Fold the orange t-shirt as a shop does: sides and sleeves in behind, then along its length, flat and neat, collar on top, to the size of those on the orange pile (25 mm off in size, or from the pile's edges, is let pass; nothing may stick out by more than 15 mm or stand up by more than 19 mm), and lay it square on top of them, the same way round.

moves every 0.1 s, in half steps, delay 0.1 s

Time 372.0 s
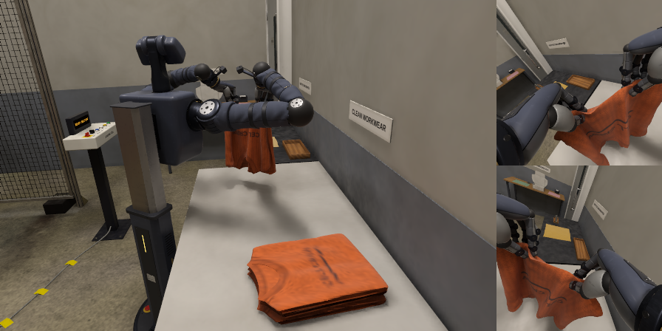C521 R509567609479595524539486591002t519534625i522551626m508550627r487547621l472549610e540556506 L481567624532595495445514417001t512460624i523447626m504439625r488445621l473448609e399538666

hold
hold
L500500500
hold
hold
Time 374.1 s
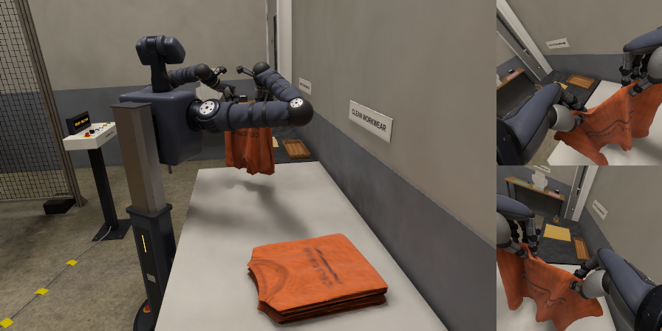C521 R509567609479595524539486591002t519534625i522551626m508550627r487547621l472549610e540556506 L481567624532595495445514417001t512460624i523447626m504439625r488445621l473448609e399538666

hold
hold
hold
hold
hold
hold
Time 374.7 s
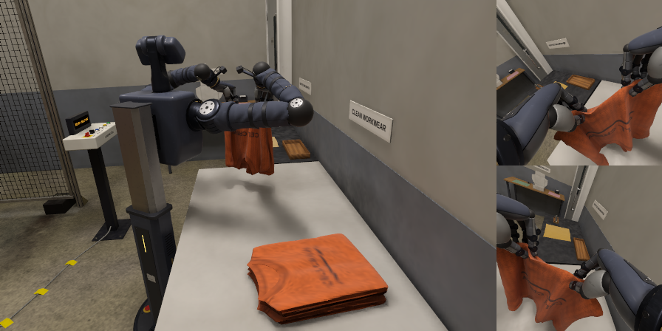C521 R509567609479595524539486591002t519534625i522551626m508550627r487547621l472549610e540556506 L481567624532595495445514417001t512460624i523447626m504439625r488445621l473448609e399538666

hold
R507500511 L505500510
R513502522501498498500 L513502519503502500500
R518504528 L518504528
R523506532501498498500 L521504534503502500500
R524506536503498497500 L523504535503504500500
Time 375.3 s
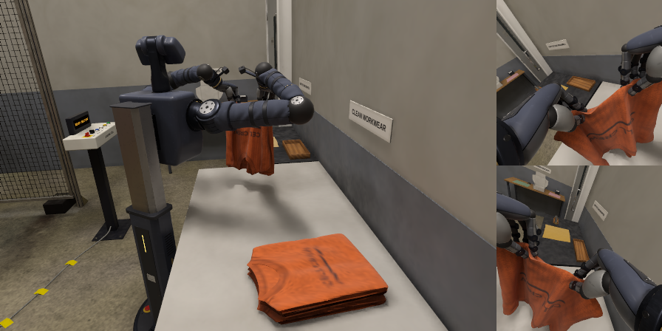C521 R511568613479595524538485591002t519534625i522551626m508550627r487547621l472549610e540555508 L483568628532595496445515418001t512460624i523447626m504439625r488445621l473448609e398539667

R526506538 L524506536504504498500
R529504540504498498500 L527506539504504498500
R531504544504498498500 L529506543504504498500
R532506548503498497500 L531506544504504498500e493506505
R534508550503498497500 L531506547504504498500
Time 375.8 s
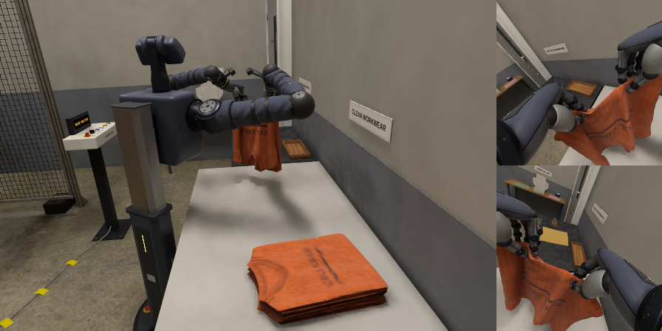C521 R520570625480594526536482592002t519534625i522551626m508550627r487547621l472549610e542552515 L492570640533595498442518421001t512460624i523447626m504439625r488445621l473448609e397543669

R534508550504498498500 L532506548504504498500
R534506550505498497500 L532508548506504500500
R535506551505496497500e504486535 L534506550506504500500
R536506554e505484538 L535506551504504498500
R536506554505498497500e504488542 L535508551504504498500
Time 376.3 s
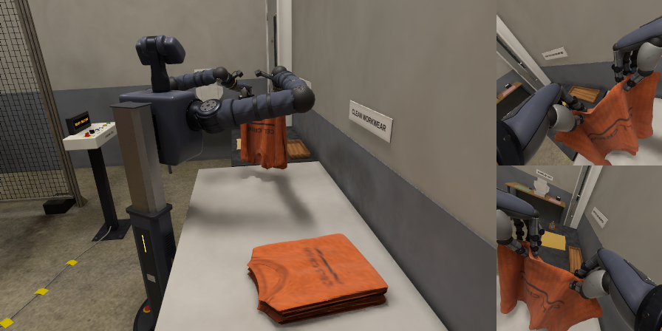C521 R530572640481594529532478592002t519534625i522551626m508550627r487547621l472549610e544548525 L501572654533594501439522424001t512460624i523447626m504439625r488445621l473448609e397546669

R536508554 L535508551504504498500
R537506552504498498500 L534506550505504497500
R537506552505496497500 L535506548505504497500
R535506551 L534506547504504498500e512504495
R532506548503498497500 L532506546504504498500
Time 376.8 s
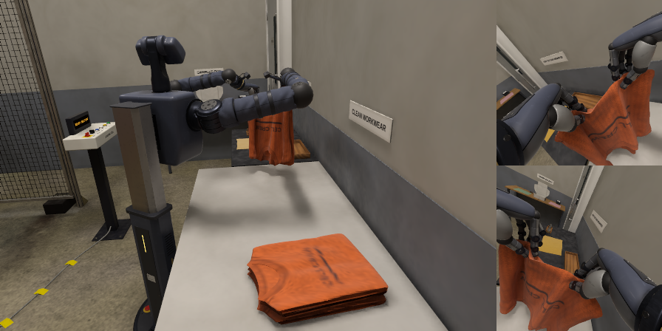C521 R540574655483593531529475592002t519534625i522551626m508550627r487547621l472549610e545547537 L511574668534594503436525428001t512460624i523447626m504439625r488445621l473448609e401549668

R532506546505498497500 L531504544504504498500
R531506544505498497500 L529506543504504498500
R529504543 L529504537504504498500
R527504539503498497500 L527504536504504498500
R523504535504498498500 L524504533504502498500
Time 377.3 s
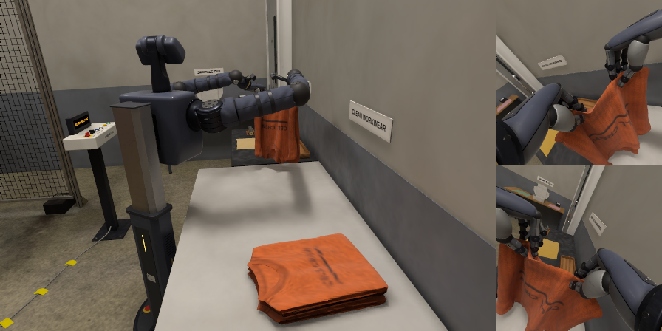C521 R549576668484593533527472592002t519534625i522551626m508550627r487547621l472549610e545547549 L520576680535594505433528431001t512459624i523447626m504439625r488445621l473448609e406551666

R523504532 L521502528504502498500
R519502527503500497500 L519502524
R515500523e498526527 L516502521501502498500
R510502513e500532518 L508500512
R503502503502500501500e500512506 L502498501501500498500
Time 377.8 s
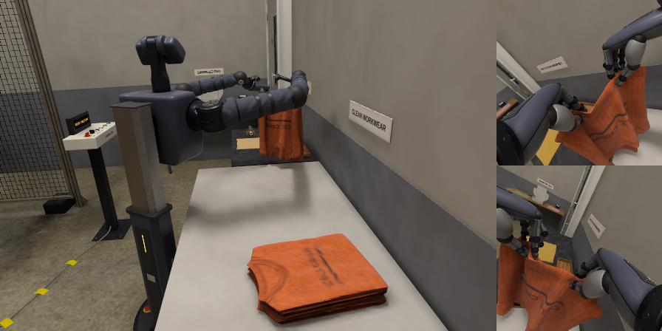C521 R554577676485592535525469592002t519534625i522551626m508550627r487547621l472549610e544551559 L525577687535593506432530433001t512459624i523447626m504439625r488445621l473448609e411553663

Re501502498 L498498499
hold
hold
hold
hold
